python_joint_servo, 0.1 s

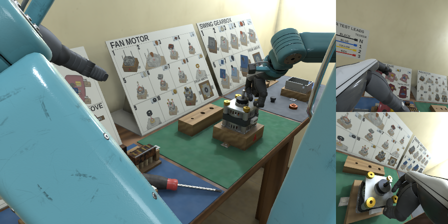R joints 28 44 -56 117 8 -95 93, 406 -256 108, 0 0 -100, 79 -61 0, 11, tips 17 28 107, 18 65 108, 7 44 74. L joints -2 23 50 129 82 -86 33, 357 352 372, 32 -80 -50, -95 -30 -13, 96, tips 15 12 123, 21 -106 124, 4 -106 125. Torso joints 475. Base. Camera 6 528 484, 62 -65 -43, -72 -69 2
right.servo_j([0.485, 0.762, -0.979, 2.036, 0.146, -1.665, 1.619])
right.gripper.move(0.011)
right.move_thumb(0.017, 0.028, 0.107)
right.move_index(0.018, 0.065, 0.108)
right.move_middle(0.007, 0.044, 0.074)
left.servo_j([-0.043, 0.405, 0.875, 2.255, 1.438, -1.500, 0.571])
left.gripper.move(0.096)
left.move_thumb(0.015, 0.012, 0.123)
left.move_index(0.021, -0.106, 0.124)
left.move_middle(0.004, -0.106, 0.125)
torso.move(0.475)
base.move(0.000, 0.000, 0.000)

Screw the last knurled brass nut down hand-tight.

right.servo_j([0.438, 0.799, -0.980, 2.105, 0.126, -1.681, 1.649])
right.gripper.move(0.009)
right.move_thumb(0.018, 0.030, 0.106)
right.move_index(0.017, 0.064, 0.107)
left.servo_j([-0.044, 0.404, 0.878, 2.258, 1.440, -1.501, 0.572])
